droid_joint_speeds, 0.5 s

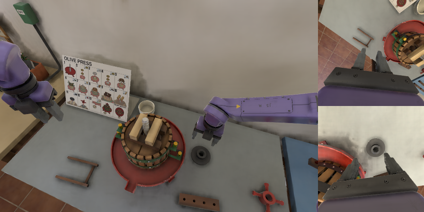R joints 113 47 46 119 72 69 69, 421 -193 147, 0 0 -100, -39 -92 0, 74. L joints 79 81 121 124 48 138 1, 390 330 363, 0 0 -100, 17 -98 0, 32. Torso joints 795. Base. Head 0 52. Camera 125 0 754, 62 0 -79, 0 -100 0

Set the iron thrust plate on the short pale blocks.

[-0.17, 0.00, -0.08, -0.02, -0.16, -0.17, 0.14, 0.21, 0.00, 0.00, 0.00, 0.00, 0.00, 0.00, 0.00, 0.66, 0.000, 0.000, 0.000, 0.000, 0.00, 0.00]
